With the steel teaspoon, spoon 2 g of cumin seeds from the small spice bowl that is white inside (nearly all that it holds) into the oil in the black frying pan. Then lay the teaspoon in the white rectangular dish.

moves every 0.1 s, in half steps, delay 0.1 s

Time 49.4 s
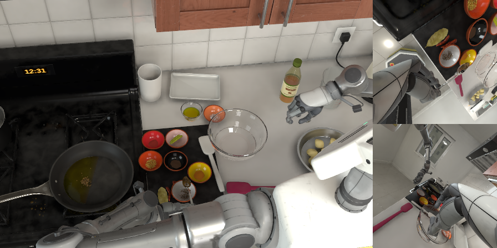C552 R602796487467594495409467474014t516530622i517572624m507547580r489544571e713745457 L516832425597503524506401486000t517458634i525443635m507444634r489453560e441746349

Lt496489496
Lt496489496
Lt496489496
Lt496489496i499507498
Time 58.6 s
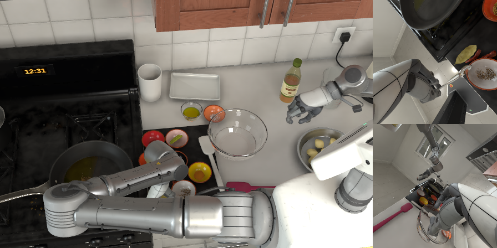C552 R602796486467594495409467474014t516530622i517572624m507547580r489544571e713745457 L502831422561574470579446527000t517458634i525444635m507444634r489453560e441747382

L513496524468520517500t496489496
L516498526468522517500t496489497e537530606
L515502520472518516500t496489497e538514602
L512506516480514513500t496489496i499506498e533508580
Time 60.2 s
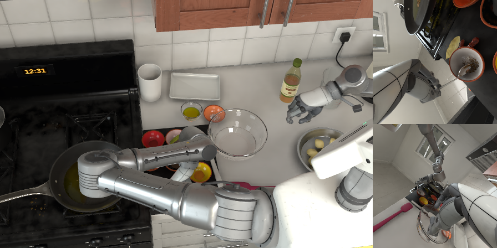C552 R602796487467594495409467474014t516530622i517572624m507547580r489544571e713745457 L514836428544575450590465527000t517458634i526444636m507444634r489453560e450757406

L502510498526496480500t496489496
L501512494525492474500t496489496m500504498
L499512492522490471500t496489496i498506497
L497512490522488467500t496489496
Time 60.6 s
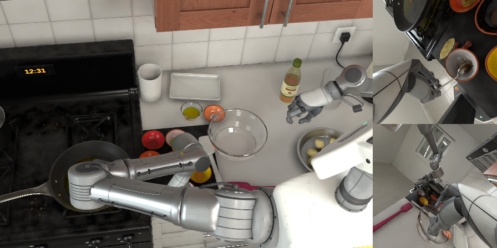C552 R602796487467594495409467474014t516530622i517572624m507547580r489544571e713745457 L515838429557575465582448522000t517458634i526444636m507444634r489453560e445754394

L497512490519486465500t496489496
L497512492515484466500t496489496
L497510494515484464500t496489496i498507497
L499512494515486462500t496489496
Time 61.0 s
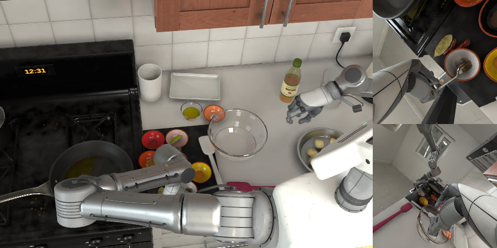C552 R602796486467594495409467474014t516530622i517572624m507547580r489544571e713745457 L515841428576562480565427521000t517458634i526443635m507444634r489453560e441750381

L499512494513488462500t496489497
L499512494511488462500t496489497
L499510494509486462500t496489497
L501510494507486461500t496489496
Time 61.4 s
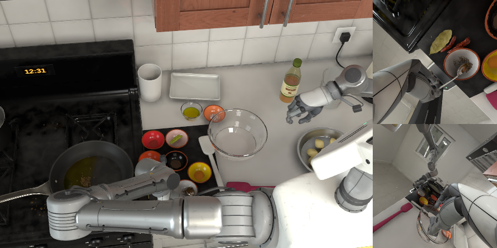C552 R602796487467594495409467474014t516530622i517572624m507547580r489544571e713745457 L516843428591541491542411519000t517458634i526444635m507444634r489453560e440748373

L503510494505486461500t496489496
L505510495505486461500t496489496
L503510494507488465500t496489496
L499510490514490470500t496489496
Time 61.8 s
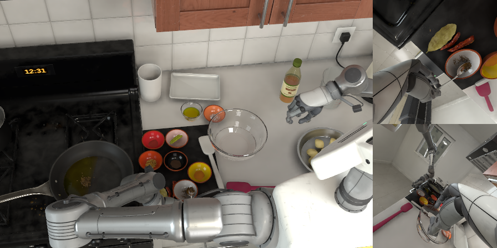C552 R602796487467594495409467474014t516530622i517572624m507547580r489544571e713745457 L517844427599514501514403518000t517458634i526444635m507444634r489453560e441753369

L494508489519492477500t496489496
L492506489522492483500t496489496
L494500489521494489500t496489496
L497492490518496496500t496489496
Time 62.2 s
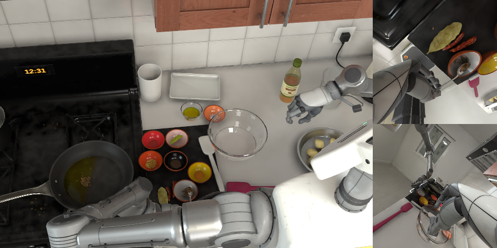C552 R601796487467594495409467474014t516530622i517572624m507547580r489544571e713745457 L515845426600498508498400506000t517457634i526444635m507444634r489453560e442757362

L499482496514498502500t496489496
L500474498513498504500t496489496
L500466498511496505500t496489496
L501460496511494505500t496489496
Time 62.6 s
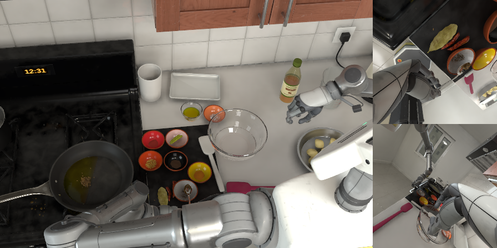C552 R601796487467594495409467474014t516530622i517572624m507547580r489544571e713745457 L515841425600498509499400495000t517458634i526444635m507444634r489453560e441752359

L503458495509494505500t496489496
L504458497508494503500t496489496
L502470500506496501500t496489496
L502486498502498502500t496489496
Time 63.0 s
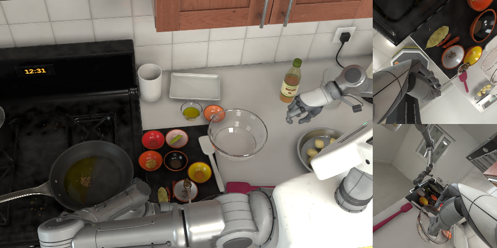C552 R602796487467594495409467474014t516530622i517572624m507547580r489544571e713745457 L515833425599501514502401489000t517458634i526444635m507444634r489453560e439744357

Lt496489496
Lt496489496
L502498498t496489496
Lt496489496
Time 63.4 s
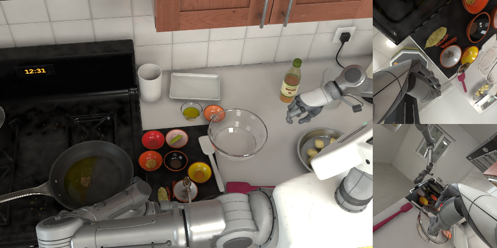C552 R601796487467594495409467475014t516530622i517572624m507547580r489544571e713745457 L515833425599501514503401489000t517458634i526444635m507444634r489453560e439743357

Lt496489496
Lt496489496
L498492498t496489496
L488484500502498500500t496489496
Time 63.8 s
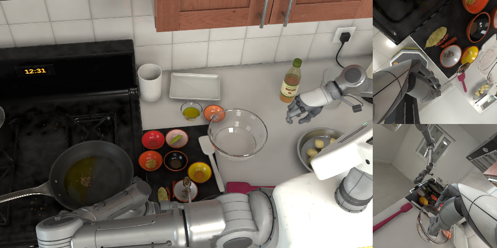C552 R602796487467594495409467474014t516530622i517572624m507547580r489544571e713745457 L515832425599501514503401489000t517458634i526444635m507444634r489453560e439743357

L478472501502496500500t496489496
L470462500502494500500t496489496i498507498
L462458499502494500500t496489496
L454458500502494500500t496489496
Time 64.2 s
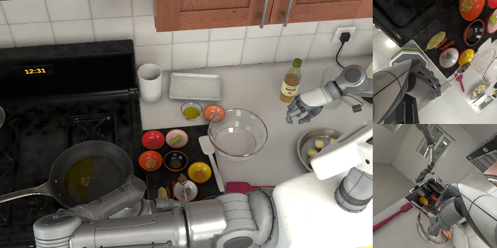C552 R601796487467594495409467474014t516530622i517572624m507547580r489544571e713745457 L509827426598501517503401488000t517457634i526443636m507444634r489453560e439735355

L444464502502494500500t496489496m500503499
L436474503504492499500t496489496
L426482502504490499500t496489496
L420490503504488499500t496489496
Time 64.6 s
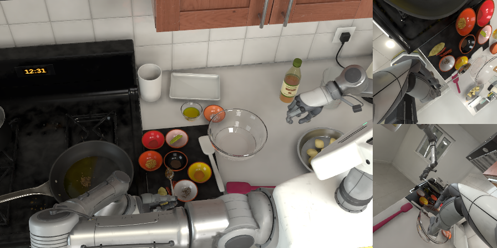C552 R602796487467594495409467474014t516530622i517572624m507547580r489544571e713745457 L497820427597501523504401487000t517458634i526444636m507444634r489453560e439727353

L416494504504488499500t496489496e503506477
L415496502504488499500t496489496e504522467
L413496502504488499500t496489496e503534461
L413494502506488499500t496489496e505538461
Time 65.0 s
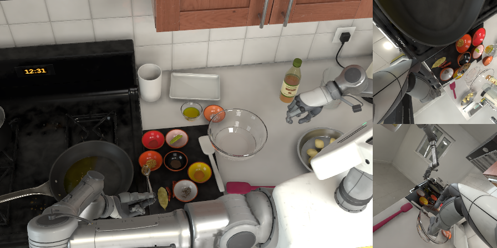C552 R601796487467594495409467475014t516530622i517572624m507547580r489544571e713745457 L479819428595501531506401485000t517458634i526444636m507444634r489453560e440729347

L414496504506488499500t496489496e507546463
L416496506504488499500t496489496e509556464
L416494506504488499500t496489496e510556470
L416494504504486501500t496489496e512564472
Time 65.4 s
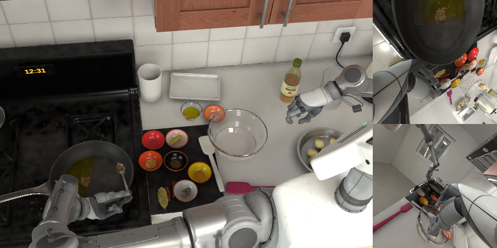C552 R601796487467594495409467474014t516530622i517572624m507547580r489544571e713745457 L461819429592499539507402482000t517458634i526444636m507444634r489453560e442738340

L416494506504486501500t496489496e509556489
L416496506504486501500t496489496
L424496507502488502500t496489496
L436498505497490506500t496489496
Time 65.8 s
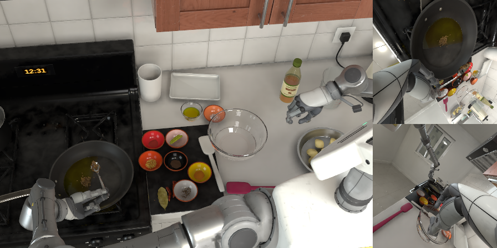C552 R601796486467594495409467474014t516530622i517572624m507547580r489544571e713745457 L442818431588499547509402481000t517458634i526444636m507444634r489453560e443747339

L452498503490492514500t496489496
L470498500484494518500t496489496
L486498498479496523500t496489496
L497500496473498526500t496489496
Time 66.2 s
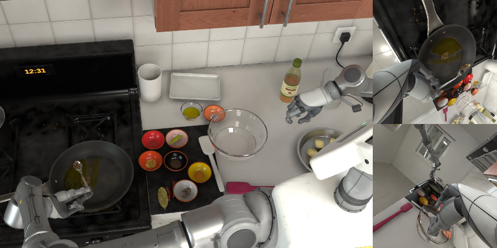C552 R601796487468594495409467474014t516530622i517572624m507547580r489544571e713745457 L433819432585511551519402490000t517458634i526444636m507444634r489453560e441740341

L504500497469498526500t496489496
L504500497470498528500t496489496m499504498
L504500499472500528500t496489496
L504498499472500528500t496489496
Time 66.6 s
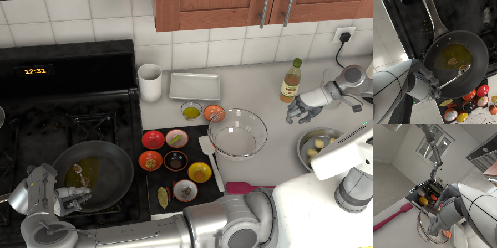C552 R601796487467594495409467474014t516530622i517572624m507547580r489544571e713745457 L432821431580537547537408510000t517458634i526444636m507444634r489453560e440725348

L506498501470498528500t496489496
L508496501470498528500t496489496
L510498503472498528500t496489496
L510498503472498528500t496489496
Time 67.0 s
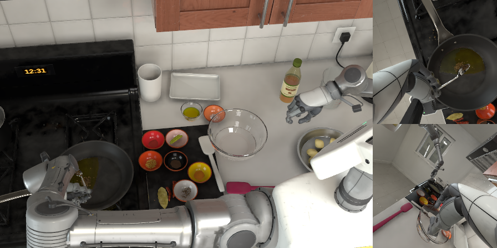C552 R601796487468594495409467474014t516530622i517572624m507547580r489544571e713745457 L432822432570561537554421528000t517458634i526444636m507444634r489453560e440716354

L509498505472498528500t496489496
L509496505472500528500t496489496
L511496505472500528500t496489496
L513496506472500528500t496489496
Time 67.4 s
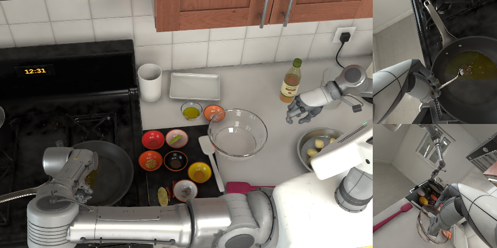C552 R601796487468594495409467474014t516530622i517572624m507547580r489544571e713745457 L433823432556580523567440543000t517458634i526444636m507444634r489453560e439721356

L513496508474500530500t496489496
L513496508474500530500t496489496
L515498506474500530500t496489496
L515500506472500528500t496489496e499560553
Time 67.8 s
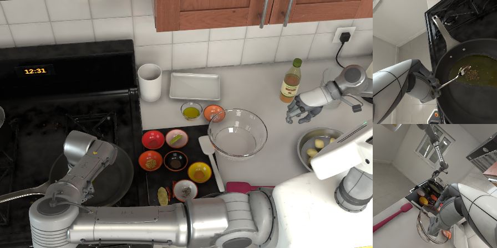C552 R601796487468594495409467474014t516530622i517572624m507547580r489544571e713745457 L434823433538592507577465552000t517458634i526444636m507444634r489453560e438732362

L515500508472498528500t496489496
L516500510472500528500t496489496
L517502508474500528500t496489496
L515504508474500528500t496489496e511546567
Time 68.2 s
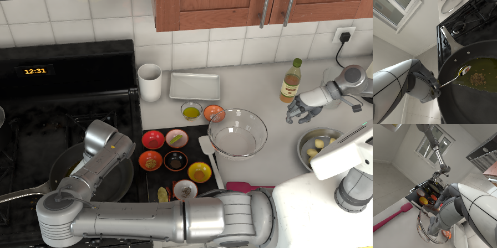C552 R601796487468594495409467475014t516530622i517572624m507547580r489544571e713745457 L436823435518598489582492557000t517458634i525444636m507444634r489453560e439743372

L515504506477500523500t496489496e511528565
L513502504480500519500t496489496e510514557
L508502501488500514500t496489496e508510539
L504498499t496489496
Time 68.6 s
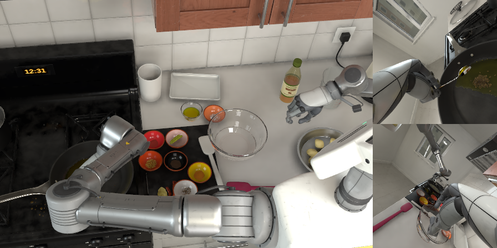C552 R601797487468594495409467475014t516530622i517572624m507547580r489544571e713745457 L437824436503597474581513557000t517458634i525444636m507444634r489453560e441746383

Lt496489496
Lt496489496
Lt496489496
Lt496489496
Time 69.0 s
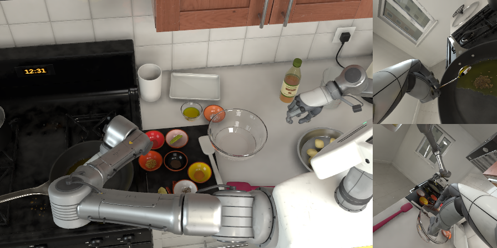C552 R602796486467594495409467474014t516530622i517572624m507547580r489544571e713745457 L437824436501596473581515557000t517458634i525444636m507444634r489453560e441746383

Lt496489496
L504498499t496489496
L516494496499502496500t496489496e501496508
L533490489500506488500t496489496e496474501
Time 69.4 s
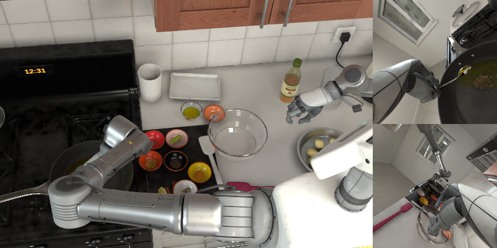C552 R601796487467594495409467475014t516530622i517572624m507547580r489544571e713745457 L437824436501596473581515557000t517458634i525444636m507444634r489453560e441745383

L550486485503508481500t496489496e494454497
L566482481505510475500t496489496e493450493
L574480482504512471500t496489496e494458489
L578482479504512469500t496489496
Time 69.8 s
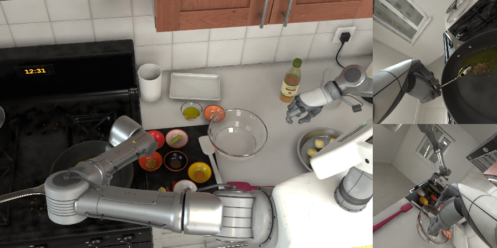C552 R601797487467594495409467474014t516530622i517572624m507547580r489544571e713745457 L449821433513596474586502551000t517458634i525444636m507444634r489453560e439736381

L576482481504512469500t496489496
L576488481504512467500t496489496
L574494482504512469500t496489496
L574504482504512469500t496489496
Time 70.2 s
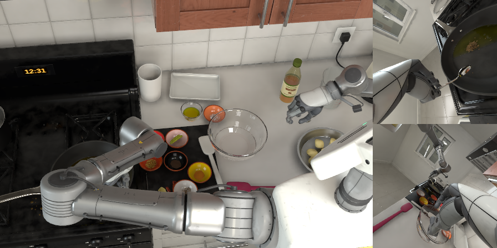C552 R602796487467594495409467474014t516530622i517572624m507547580r489544571e713745457 L465819430530592475589482543000t517458634i525444636m507444634r489453560e439732378

L574514482504512469500t496489496
L574522482504510471500t496489496
L572526482504510471500t496489496
L572530480504512471500t496489496e501532496
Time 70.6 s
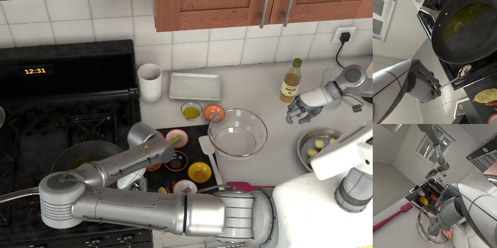C552 R602796487467594495409467474014t516530622i517572624m507547580r489544571e713745457 L480822426546585475586464535000t517458634i525444636m507444634r489453560e439734377

L570530482504512471500t496489496e501536494
L568532482504510473500t496489496
L563528485505510475500t496489496
L551522487503508479500t496489496
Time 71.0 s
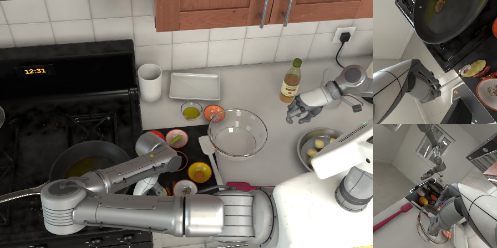C552 R602796487467594495409467474014t516530622i517572624m507547580r489544571e713744457 L495828423559576472580447527000t517458634i525444636m507444634r489453560e439741376

L531514492502504488500t496489496
L514506496t496489496
Lt496489496
L502498498502500500500t496489496
